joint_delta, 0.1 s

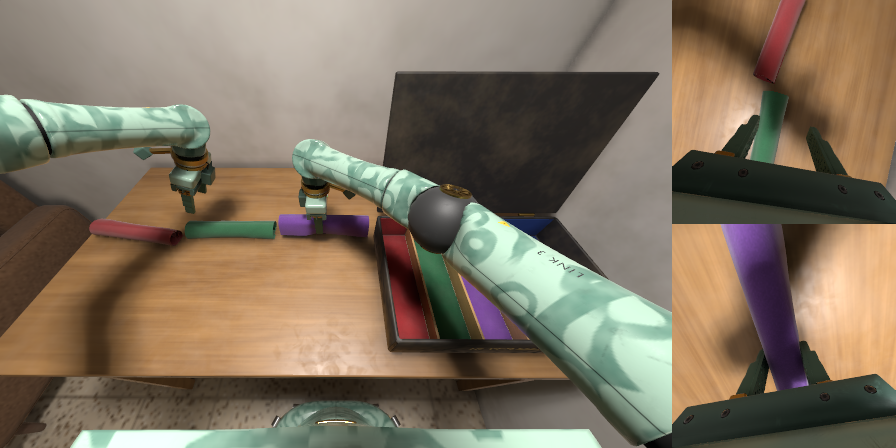R joints 84 -12 -83 36 103 -101 -9, 579 45 46, 0 -1 -100, -100 2 0, 42. L joints 112 35 -125 71 119 -94 -28, 599 368 120, 1 35 -94, 100 -1 0, 66. Torso joints 279. Base. Head 0 50. Camera 168 0 530, 64 0 -77, 0 -100 0

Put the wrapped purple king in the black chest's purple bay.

R511518505553518469536498 L500500500501500500500500 B500500500 E499500
